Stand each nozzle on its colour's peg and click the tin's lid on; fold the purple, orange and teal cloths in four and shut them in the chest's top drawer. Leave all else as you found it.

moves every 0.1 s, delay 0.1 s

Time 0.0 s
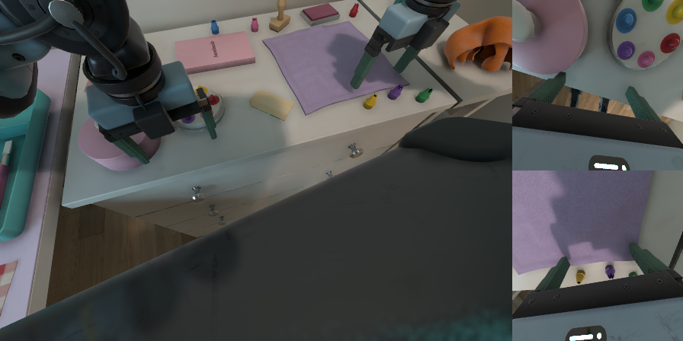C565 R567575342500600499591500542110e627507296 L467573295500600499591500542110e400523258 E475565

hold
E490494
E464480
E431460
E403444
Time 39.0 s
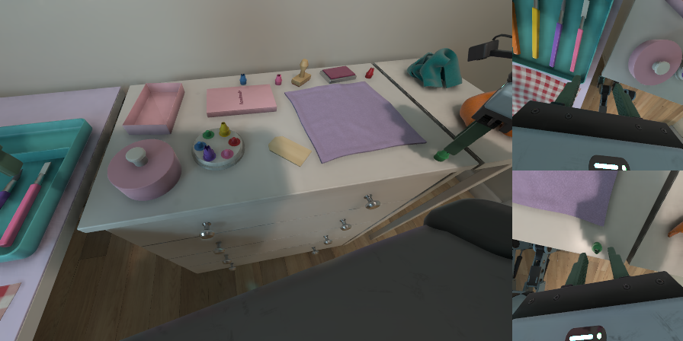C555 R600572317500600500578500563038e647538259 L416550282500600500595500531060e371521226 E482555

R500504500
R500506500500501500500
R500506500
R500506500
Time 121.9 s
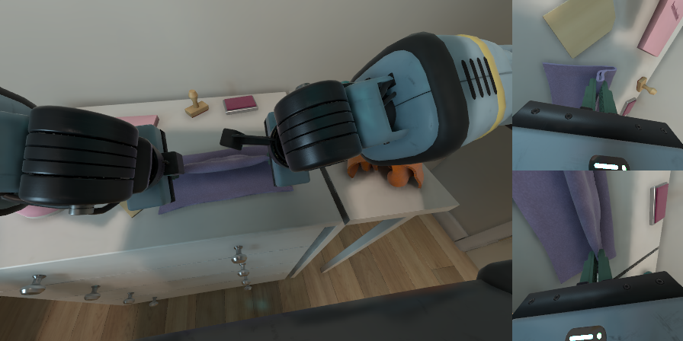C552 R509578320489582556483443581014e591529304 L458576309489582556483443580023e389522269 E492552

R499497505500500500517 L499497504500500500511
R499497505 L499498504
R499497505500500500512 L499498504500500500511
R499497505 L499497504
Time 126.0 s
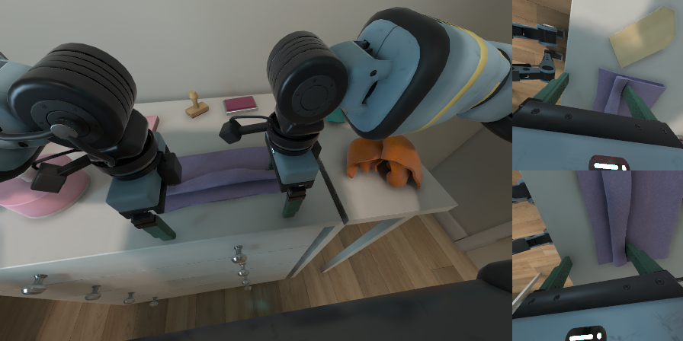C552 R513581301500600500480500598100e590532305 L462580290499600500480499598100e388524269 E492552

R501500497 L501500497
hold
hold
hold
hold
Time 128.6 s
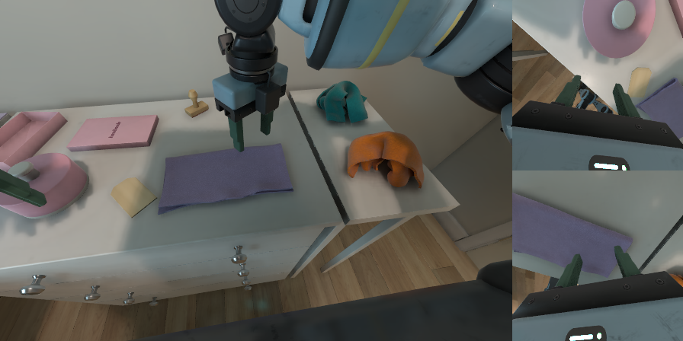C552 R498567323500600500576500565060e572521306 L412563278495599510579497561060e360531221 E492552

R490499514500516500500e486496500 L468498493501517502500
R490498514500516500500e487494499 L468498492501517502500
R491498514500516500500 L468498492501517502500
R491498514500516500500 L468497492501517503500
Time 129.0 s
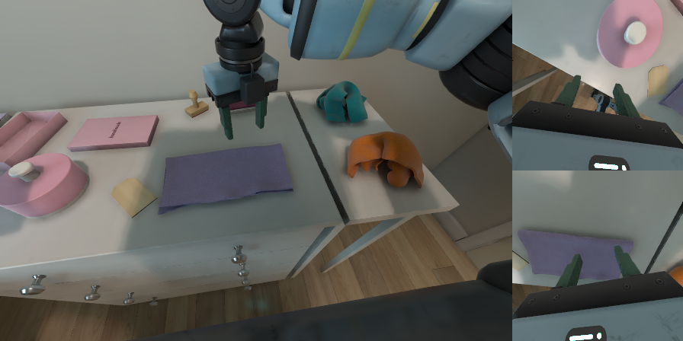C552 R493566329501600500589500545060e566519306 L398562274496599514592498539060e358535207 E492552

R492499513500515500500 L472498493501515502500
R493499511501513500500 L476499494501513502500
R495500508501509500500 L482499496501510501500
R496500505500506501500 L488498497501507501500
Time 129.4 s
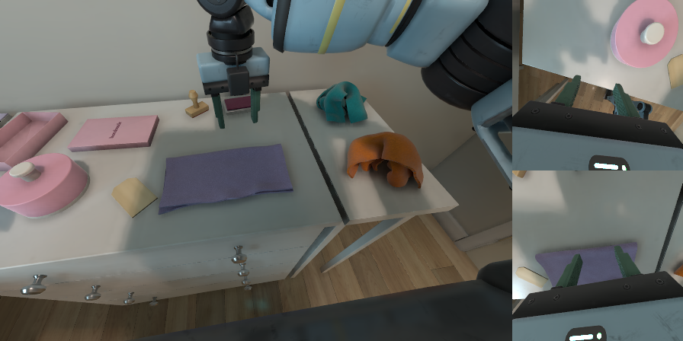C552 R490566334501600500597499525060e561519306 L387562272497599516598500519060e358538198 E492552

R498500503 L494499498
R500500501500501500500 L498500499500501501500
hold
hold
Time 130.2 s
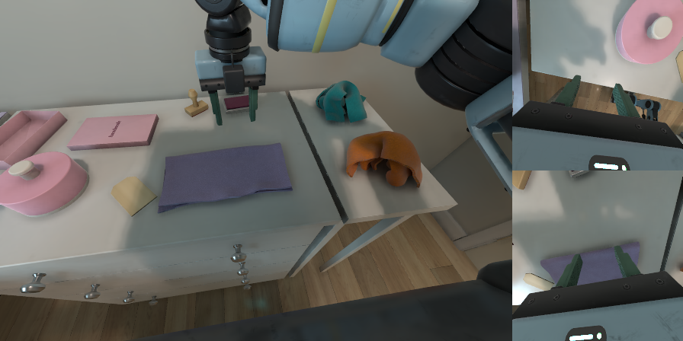C552 R490566335501600500598499521060e562519305 L385562271497599517599500514060e359538196 E492552

L503497497 B460474500
B459473500
B464476500
B475483500
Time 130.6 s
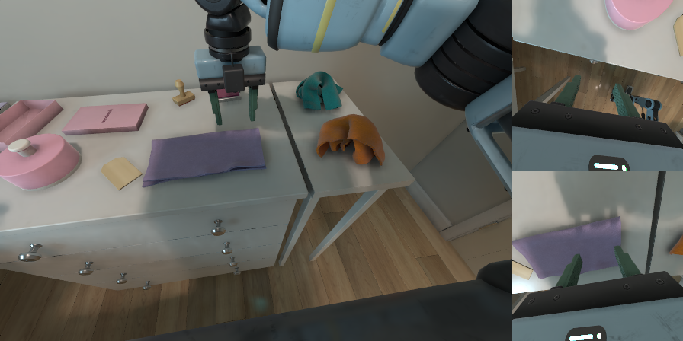C552 R489565336500600500598500521060e560520307 L385561271497598517599501514060e358538198 E492552

B488492500
hold
hold
hold
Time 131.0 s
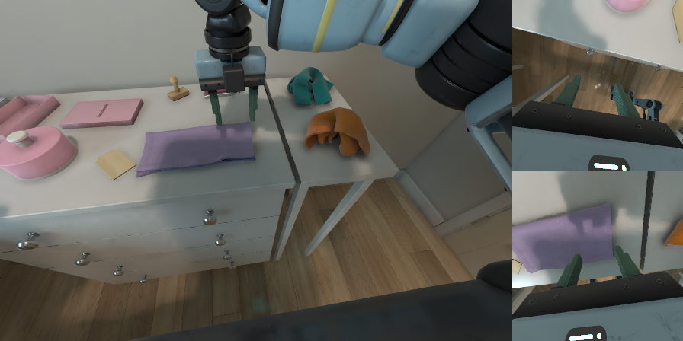C552 R489566335500600500598500521060e561519306 L385562271497599517599501514060e359538197 E492552

hold
hold
hold
R500505501
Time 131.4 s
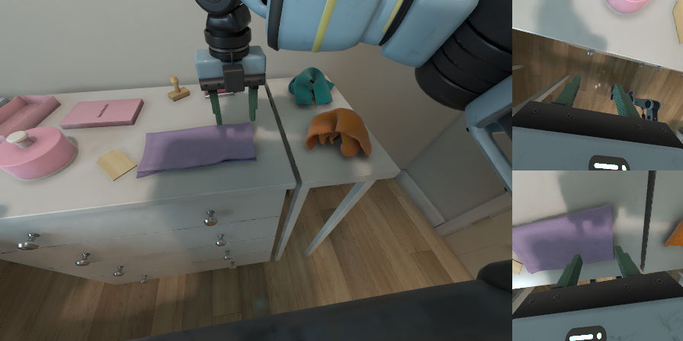C552 R489565335500600500598500521060e561519306 L385561271497599517599501514060e358538197 E492552

R500510501500501500500
R499515501
R499518502500501500500
R499519502500501500500
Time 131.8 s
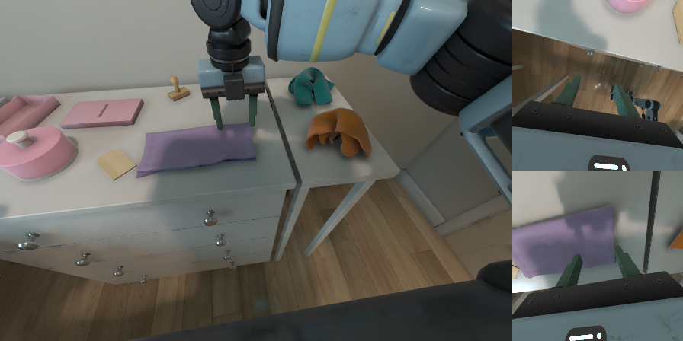C552 R489571336500600500598500520060e561523307 L385561271497599517599501514060e358538197 E492552

R499519502500501500500
R499518502500501500500
R499516502500501500500
R499512501500501500500
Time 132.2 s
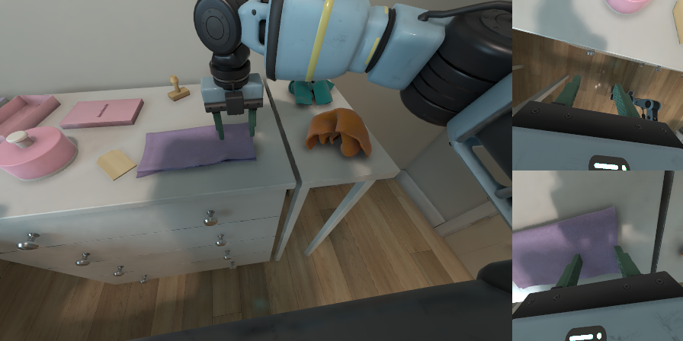C552 R489579337500600500598500519060e560527308 L385561271497599517599501514060e358538197 E492552

R500507500
R500504500
hold
hold
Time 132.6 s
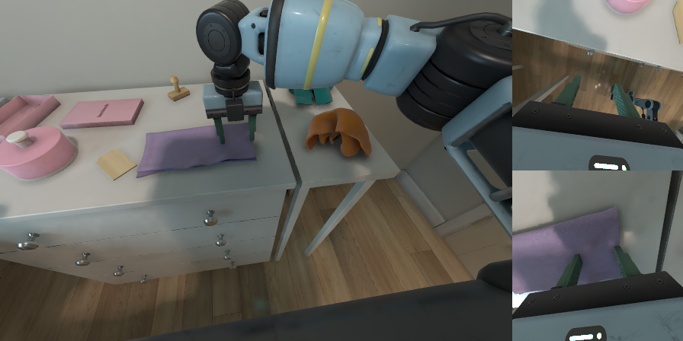C552 R489581337500600500598500518060e560528308 L385561271497599517599501514060e358538197 E492552

hold
R500500500
R500502500
R500504500
R500504500
R500504500
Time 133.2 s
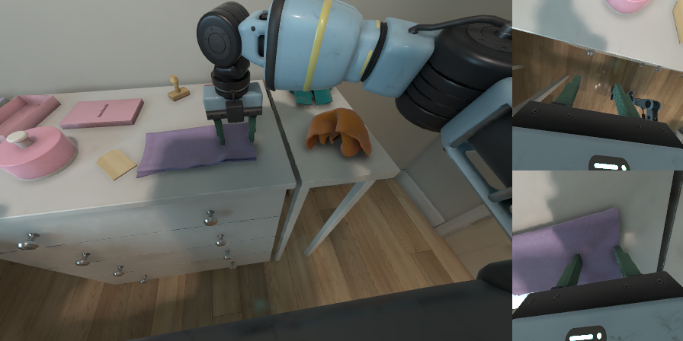C552 R489582337500600500598500518060e560529308 L385561271497599517599501514060e358538197 E492552

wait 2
R500504500
R499504500500500500492
R498503500
R497503500500500500490
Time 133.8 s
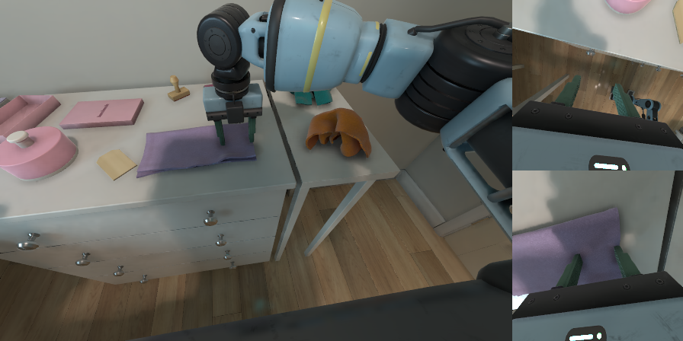C552 R488582337500600500598500518052e560529308 L385561271497599517599501514060e358538197 E492552

R496504500
R496504500500500500494
R496504499
R496504499500500500492
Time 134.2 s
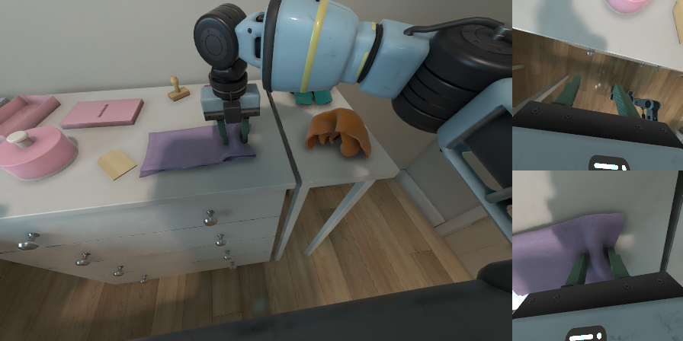C552 R487582337500600500598500518037e559529308 L385561271497599517599501514060e358538197 E492552

R495503499
R496504499499500500492
R496504499
R496504500500500500493
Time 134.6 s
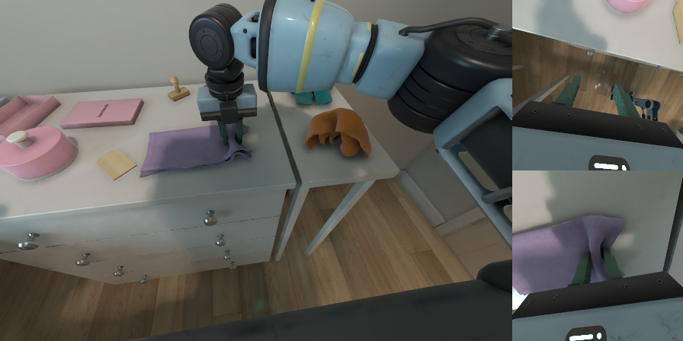C552 R486582337500600500598500518022e557529308 L385561271497599517599501514060e358538197 E492552

R496504499
R496504499500500500492
R495504499
R496504499499500500495
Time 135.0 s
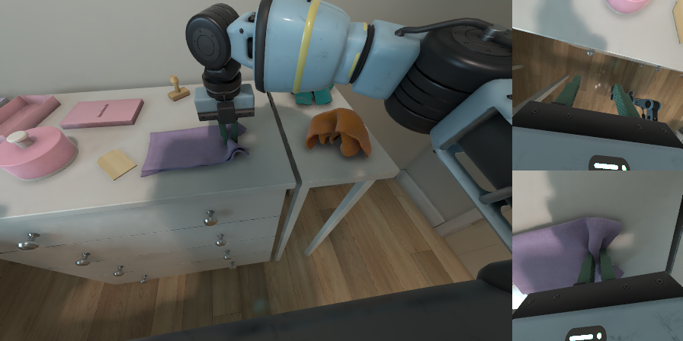C552 R484582336500600500598500518010e556529308 L385561271497599517599501514060e358538197 E492552

R496504499499500500495
hold
R498504500500500500500
hold
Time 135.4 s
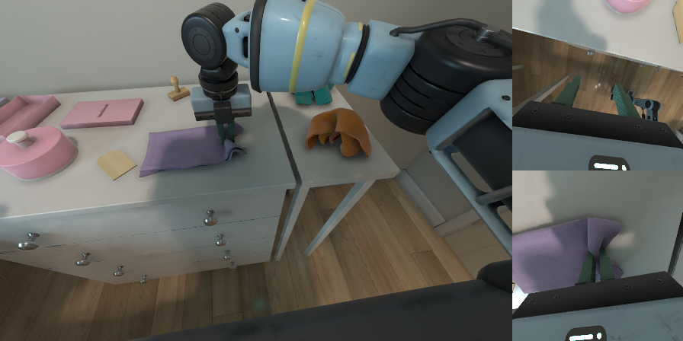C552 R483582336500600500598500518009e555529308 L385561271497599517599501514060e358538197 E492552

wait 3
R500504500 L500500501
R502504500500501500500 L501500503 B500500502
R504504501 L503500505500501500500 B500500505
R507504501500502500500 L504501507500502500500 B500500507
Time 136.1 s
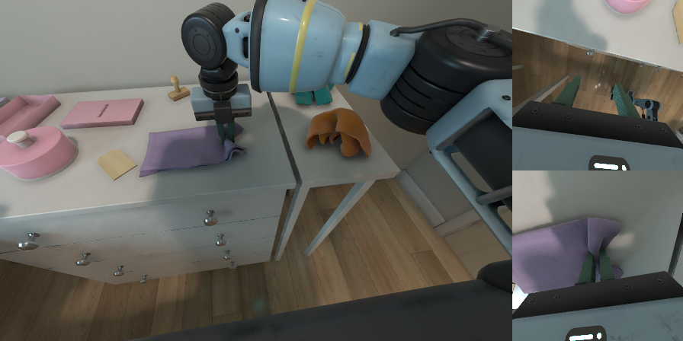C552 R484582336500600500599500517009e556529308 L385561272497599517599501514060e358538198 E492552

R509504501 L505501508500502500500 B500500509
R511504501499502500500 L507500510500502500500 B500500512
R514504502499503500500 L508500512500503500500 B500500514
R516504502500503500500 L509500514500503500500 B500500515
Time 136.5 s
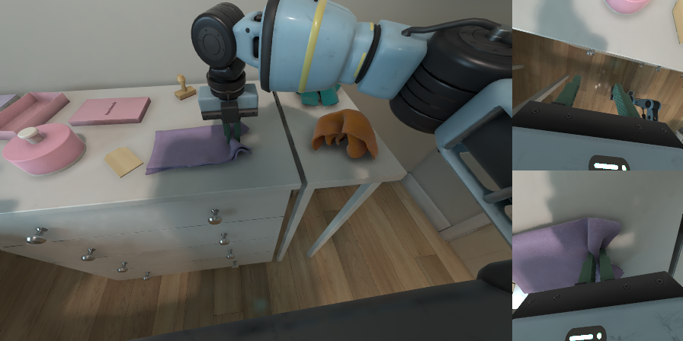C552 R488582337500600500599500514009e560529309 L388561275497598517599501511060e358537203 E492552

R518504502500504500500 L510501515500504500500 B500500517
R519504501499504499500 L512501516500504500500 B500500519
R521504501499504499500 L513500517500504500500 B500500521
R522504501500505500500e521498499 L514500518500504500500 B500500522
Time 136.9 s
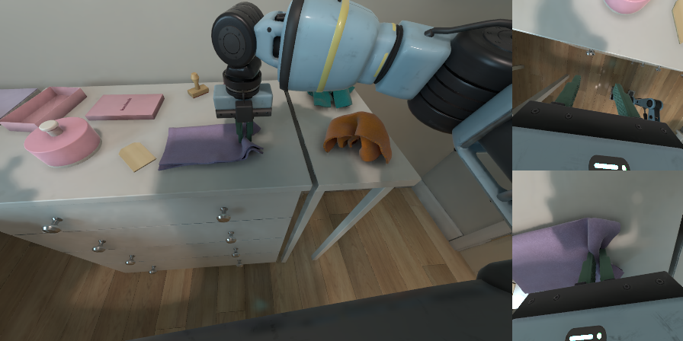C552 R495582338500600500600500509009e567530309 L392561282498599517600501505060e358535210 E492552

R523504501500505500500 L515500518500505500500 B500500522
R524504500499505500500 L515501518500505500500 B500500523
R524504500499505500500 L516501519500505500500 B500500523
R524504500500505500500 L516500519500505499500 B500500524
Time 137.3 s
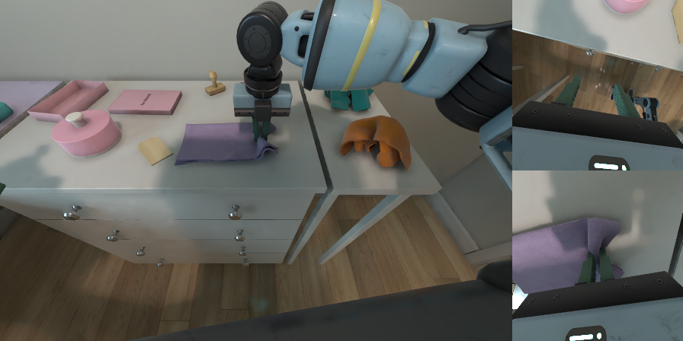C552 R505582338500600500600500502009e577529308 L398561289499599517600501498060e359533220 E492552

R524504499500505500500 L517500518500505499500 B500500524
R524504498499505500500 L516500517500504500500e506494520 B500500523
R524504498499505500500 L516500516500504500500 B500500522
R523504498499504500500 L516500515501504500500 B500500522
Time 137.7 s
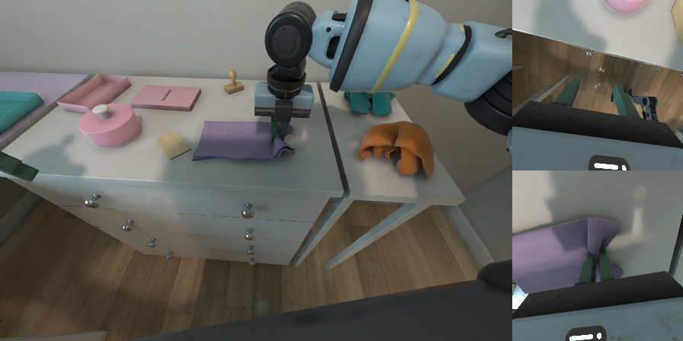C552 R516582338500600500600500495009e587529306 L405561297501599517600501491060e361531230 E492552

R522504498500504499500 L516501514500504500500 B500500521
R520504497500504499500e517498494 L515500514500504500500 B500500520
R518504497499504500500 L514500513500504500500 B500500518
R517504497499504500500 L513500511500504500500 B500500516
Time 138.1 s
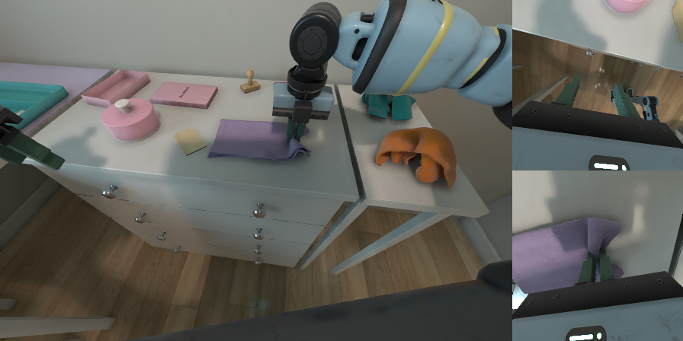C552 R525582337500600501599500489009e595529304 L412561303502599517599501485060e364530238 E492552

R515504498499503500500 L511500509500503500500 B500500514
R513504498499502500500 L510500508500502500500 B500500513
R511504498500502500500 L508501507500502500500 B500500511
R508504498500502500500 L507501506 B500500508
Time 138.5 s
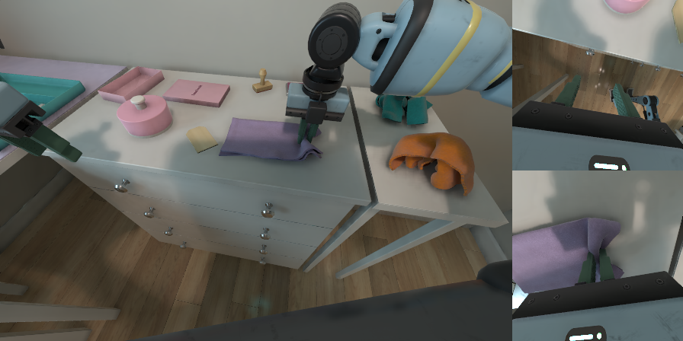C552 R531582336500600500599500485009e600529301 L417561307503599517598501481060e367530243 E492552

R506504499 L505500504500501500500 B500500506
hold
L501500501
hold
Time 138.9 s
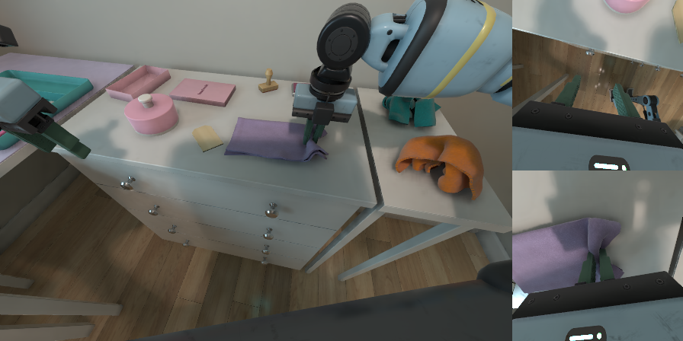C552 R533582336500600500599500484009e602529300 L418561308503599517598501480060e368530245 E492552

hold
hold
R499497501
R497492501500500499500
R495488501500500497500
